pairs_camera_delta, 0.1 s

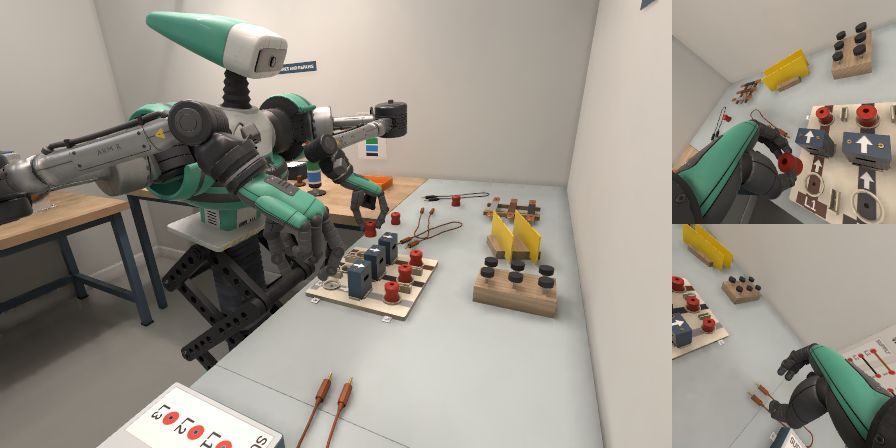R -43 59 485, 6 93 35, 99 0 -17, 38, tips 15 20 124, 23 73 126, 6 74 125, -10 40 66, -21 39 60. L 84 -1 891, 8 94 34, -97 15 -20, 22, tips 15 -29 124, 24 -66 125, 6 -66 125, -10 -42 56, -22 -41 51. Base. Camera 1216, -6 -93 -36

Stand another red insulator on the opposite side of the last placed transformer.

R: position x=+0 y=+0 z=+0 grip=+1 thumb thumb_x=+0 thumb_y=-1 thumb_z=+0 middle middle_x=+0 middle_y=+0 middle_z=+0 ring ring_x=+0 ring_y=+0 ring_z=+0 little little_x=+0 little_y=+0 little_z=+0 | L: position x=-20 y=+23 z=-1 rotation rx=+0.3 ry=-2.0 rz=-0.4 grip=-15 thumb thumb_x=+2 thumb_y=-15 thumb_z=-4 index index_x=-1 index_y=+9 index_z=-2 middle middle_x=+0 middle_y=+7 middle_z=-3 ring ring_x=+0 ring_y=+0 ring_z=+0 little little_x=+0 little_y=+0 little_z=+0 | base forward=+0 left=+0 turn_left=+0.0
